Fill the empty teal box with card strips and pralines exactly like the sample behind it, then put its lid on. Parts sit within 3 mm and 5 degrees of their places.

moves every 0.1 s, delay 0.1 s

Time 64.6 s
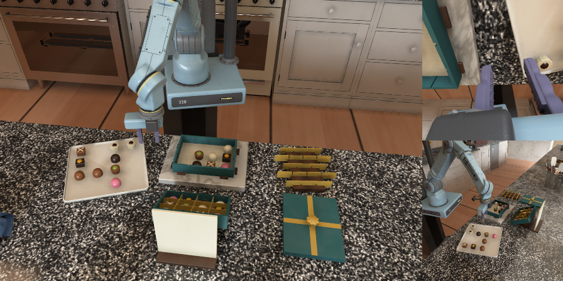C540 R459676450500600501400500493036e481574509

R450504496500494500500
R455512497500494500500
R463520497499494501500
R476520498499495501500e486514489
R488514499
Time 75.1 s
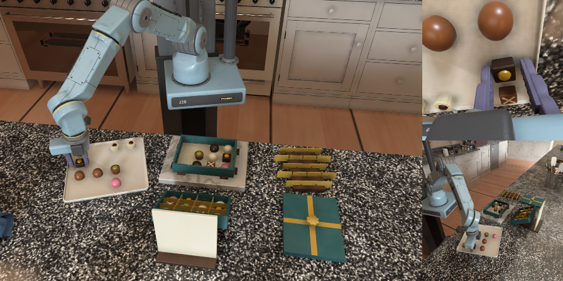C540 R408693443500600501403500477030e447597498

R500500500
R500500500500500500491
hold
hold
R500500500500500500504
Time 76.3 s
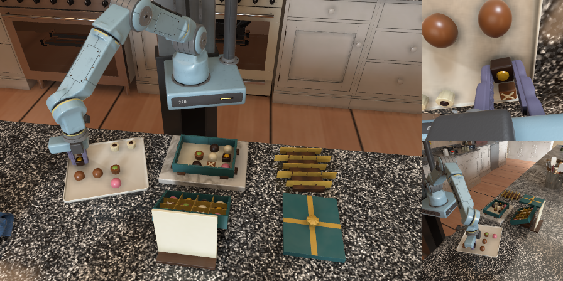C540 R408689443500600501403500478023e448596498

R528465504501505500500
R541473506500506500500
R549485507500506500500
R553493507501506500500
R553498507501506500500
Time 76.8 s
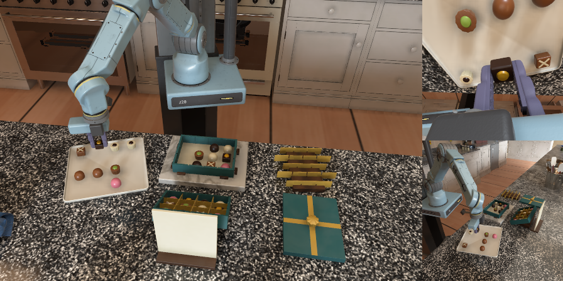C540 R427676445500600501401500487023e461582504

R553500508500506500500
R554500508500506500500
R554500507500505500500
R554500507500505499500
R554500508500506499500
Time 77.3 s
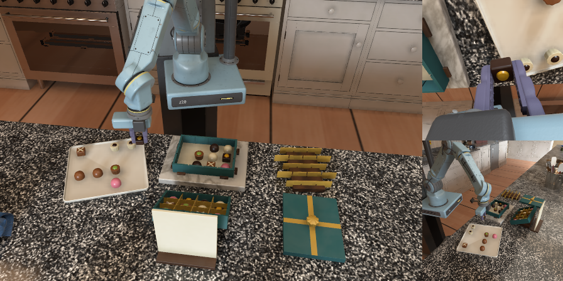C540 R457676449499600501400500498023e478575509

R552500507500506500500
R553500507501505500500
R553500507500505500500e532497508
R551502507500506500500
R547505507500505500500
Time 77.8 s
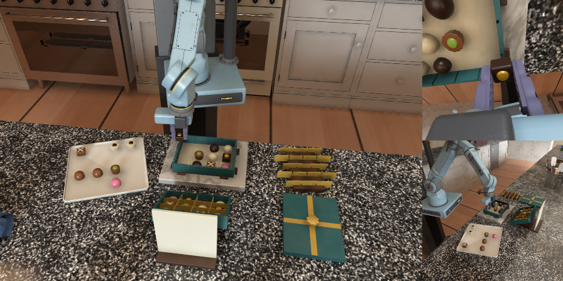C540 R486676453499600501400499509023e494572513

R534507505500504500500
R519507503
R508505501
hold
hold
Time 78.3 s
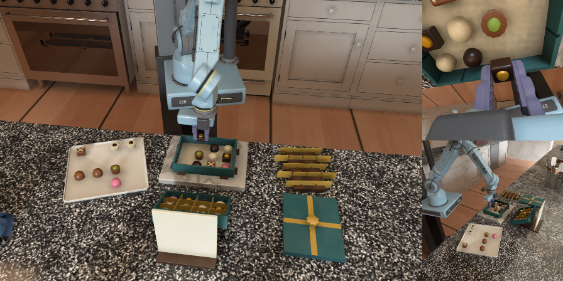C540 R499679455499600501401499514023e503572514

hold
hold
R500507500
R500514500
R500516500
R500515500
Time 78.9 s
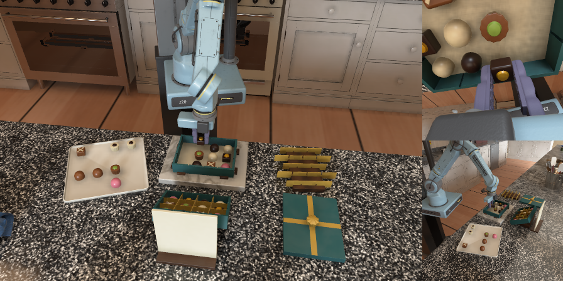C540 R499683455499600501401499514023e504574513

R501511500
R500508500
R500505500
R500503500500500500510
R500501500500500500505
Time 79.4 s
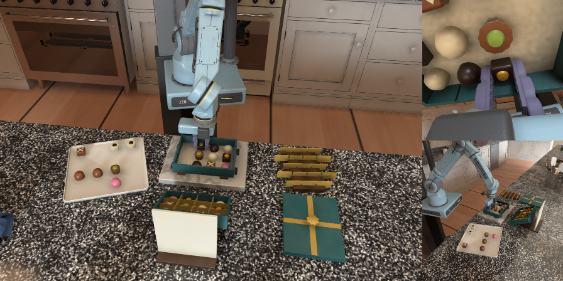C540 R499687455499600501401499514023e504576510

hold
hold
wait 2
R500498500
R501494500
R501486500
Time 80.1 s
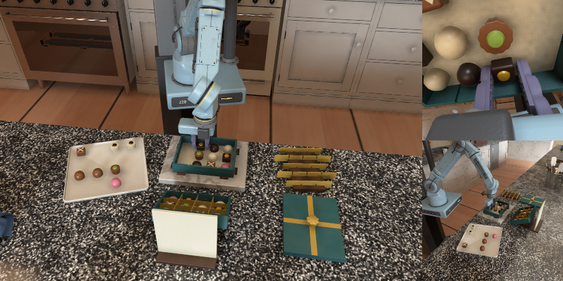C540 R499687455499600501401499514028e504576510

R497479499
R481478494500497500500
R464482488500494500508
R453490485500493500500
R451495484500493500500
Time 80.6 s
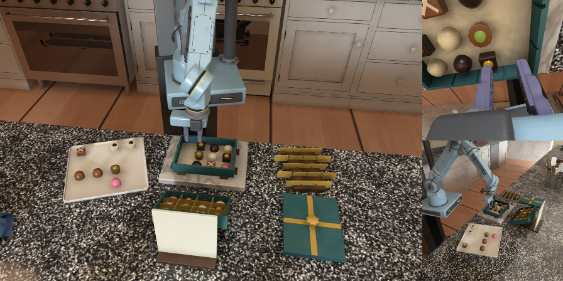C540 R491678452499600501400499510028e499573512

R450499484500493500500
R450500484500493500500
R450500485500493500500
R451500485500493500500
R451501484500493500500
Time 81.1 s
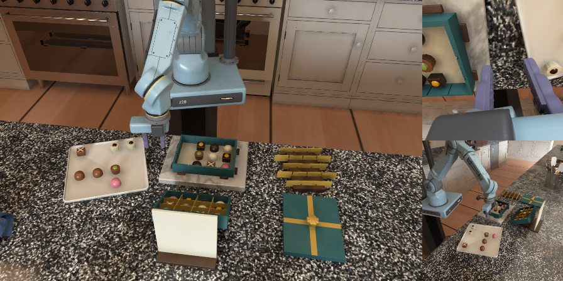C540 R461677443500600501400500494036e479578505

R451504485500493500500
R456512487500493500500
R464519489500493500500
R477520492500495500500
R488515496499497500500
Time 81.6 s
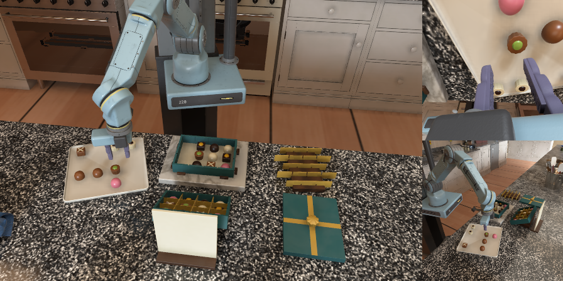C540 R440681436500600501402500482036e467586499

R496508499
hold
hold
hold
R500507500
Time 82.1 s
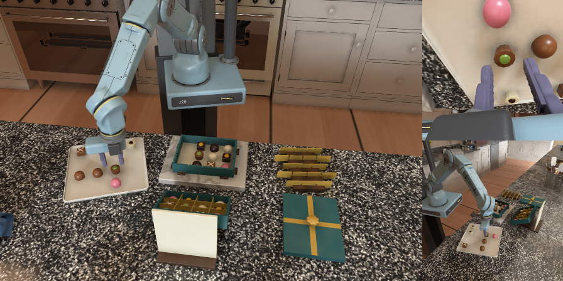C540 R437686436500600501402500480036e464589497

R500513499e502508494
R500515499
R500512500
R499508501
R499505500
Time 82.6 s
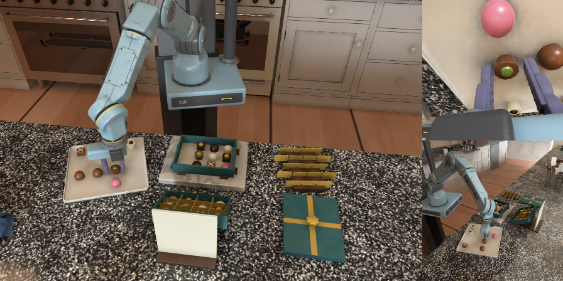C540 R436692435500600501402500480036e464593495

hold
hold
R500500500500500500487
hold
hold
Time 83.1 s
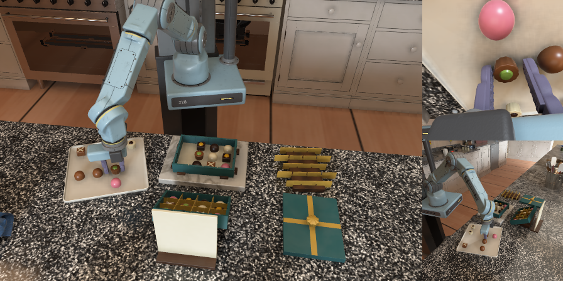C540 R436692435500600501402500480028e464593495

hold
R500500500500500500493
hold
hold
hold
R500489500
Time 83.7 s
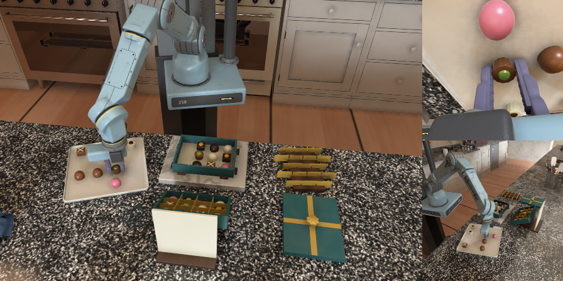C540 R436692435500600501402500480026e464593495

R501478500500499500500
R506475501500493500500
R511478502500486500500
R515481502500483500500
R517483503500482500500
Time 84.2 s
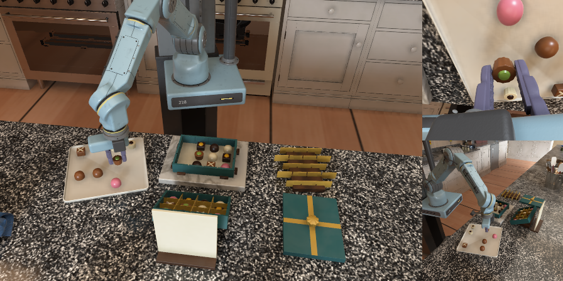C540 R440682436500600500406500466026e466587499

R520487503501482500500
R522490503501483500500
R524493503500483500500
R525496504500483500500
R526498504500482500500
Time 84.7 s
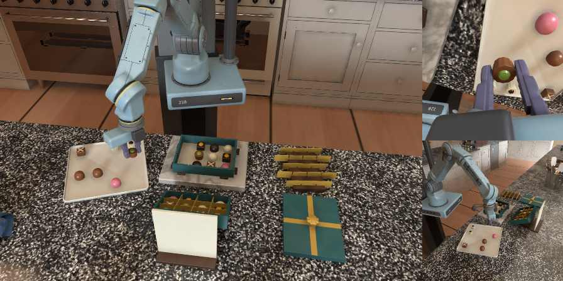C540 R451676438500600501422500437026e469581503

R527499504500482500500
R527500504500483500500
R526500504500483500500
R527500503500483500500
R526501504500483500500
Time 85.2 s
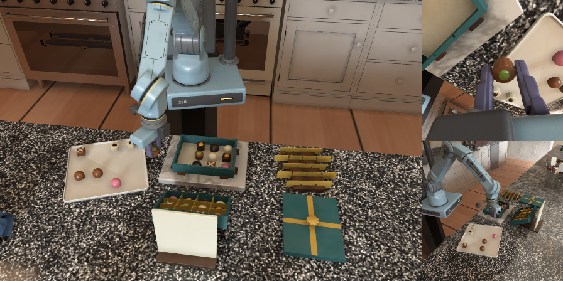C540 R466676439499600501448500415026e474578506

R525501504500482500500
R524502503500483500500
R523504503500484499500
R522506503500485499500
R517505503500489500500
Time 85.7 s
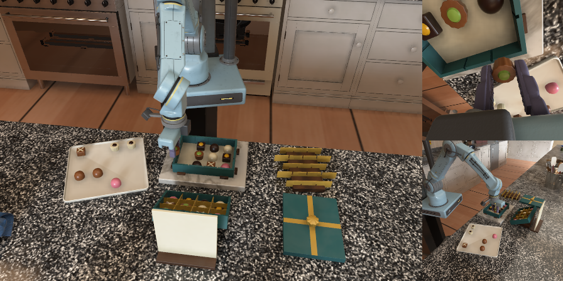C540 R480677441500600500480500402026e478577506

R511505502500494500500
R505503501500497500500
hold
hold
hold
R499507499
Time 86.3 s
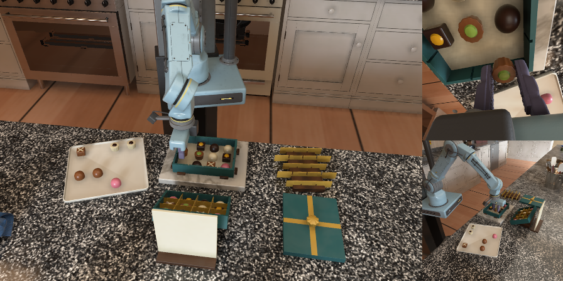C540 R484679442500600500486500401026e479577506

R500514499
R500516499
R500514500
R500511500
R500508500
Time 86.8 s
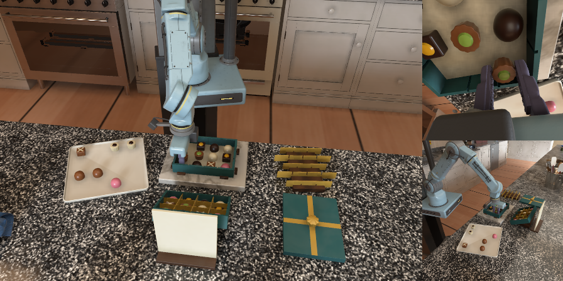C540 R483685442500600500486500401026e479581502

R500504500
R500502500500500500510
R500501500500500500506
hold
hold
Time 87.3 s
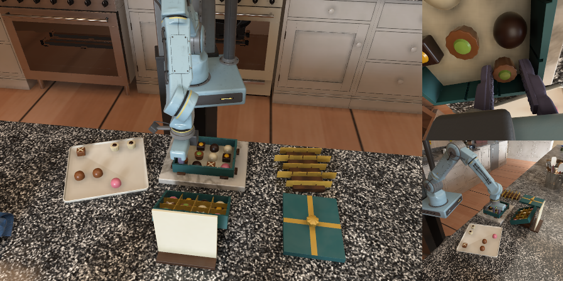C540 R483687441500600501486500401032e479582502

R500498501
R500489501
R500481505
R503485522
R505497538
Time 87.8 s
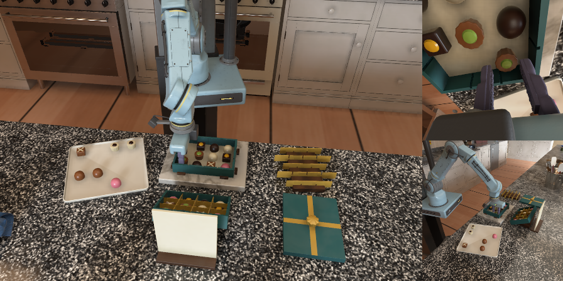C540 R484682446500600500486500401032e479577507

R504510529
R502517509
R500515494
R499506490
R498501492
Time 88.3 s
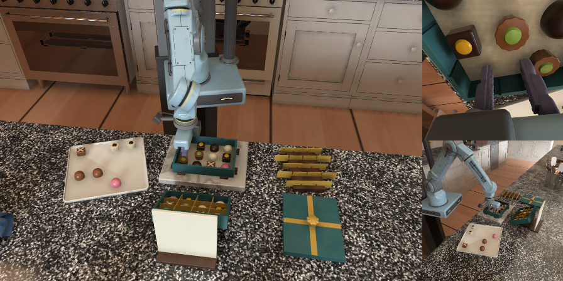C540 R485687451500600500486500401032e480576507

R499501494
hold
R500500499
hold
hold
R500498501
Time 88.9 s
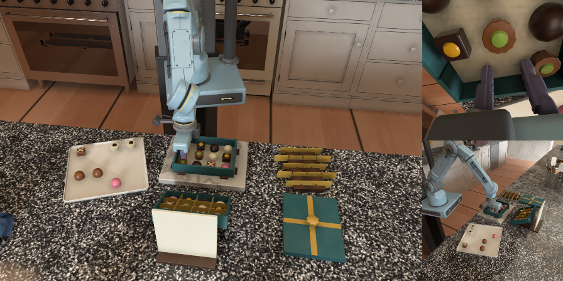C540 R485687449500600501486500401032e479577506

R500495502
R500487502
R497479499
R482479491500497500500
R465483482500493500504e483501499
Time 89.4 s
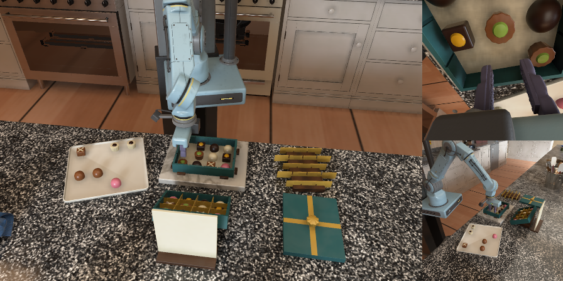C540 R483680449500600500487500401032e477574509

R454489478500491500500
R453495477500491500500
R452499476500492500500
R452501476500492500500
R452501477500491500500
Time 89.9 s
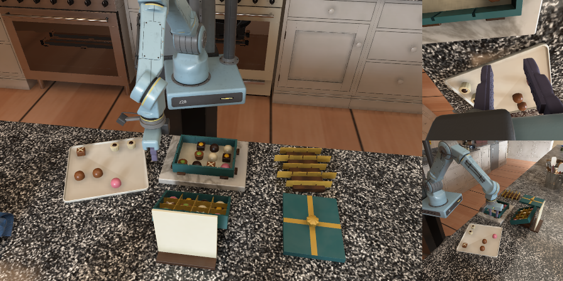C540 R461676438500600500501500400036e466579506

R454503477500491500500
R458512478500492500500
R465520482500492500500
R477520489500494500500
R488515495499497500500
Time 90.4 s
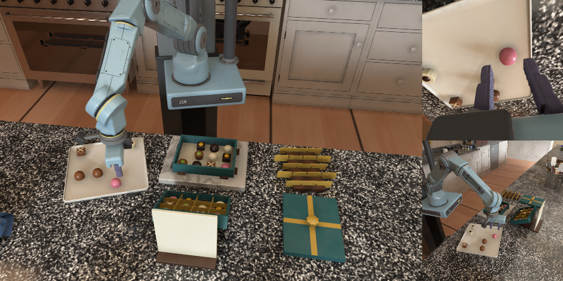C540 R438681427500600501517501402036e453593498

R496508498499498500500
hold
hold
hold
R500507500
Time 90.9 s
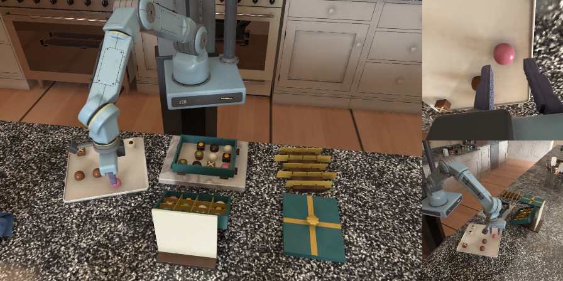C540 R434685426500600500521500402036e450597496

R500513500
R500515500
R500512500
R500508499
R500505499
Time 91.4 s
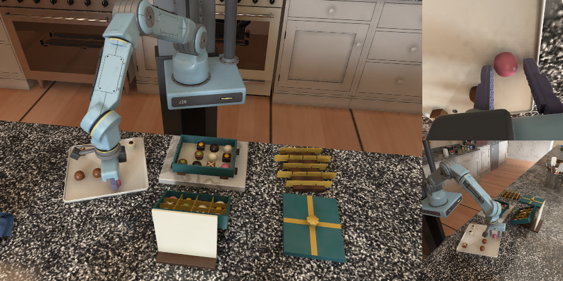C540 R434691425500600500521500402036e449600495

hold
hold
R500500500500500500487
hold
hold
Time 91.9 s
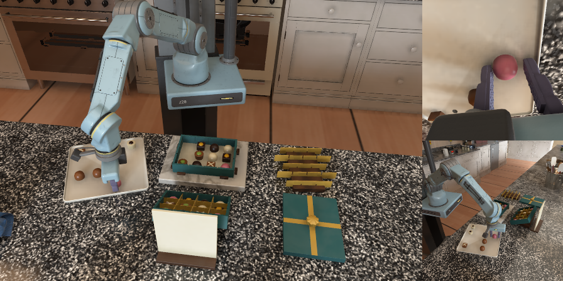C540 R434692425500600500521500402029e449600494

hold
R500500500500500500492
hold
hold
R500500500500500500505
hold
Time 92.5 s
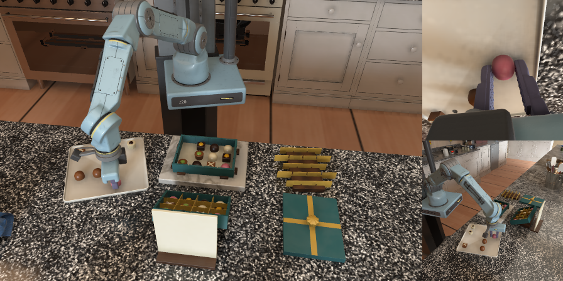C540 R434692425500600500521500402026e449600494

hold
hold
hold
R500489500
R502477501500501500500
R511468507500503501500
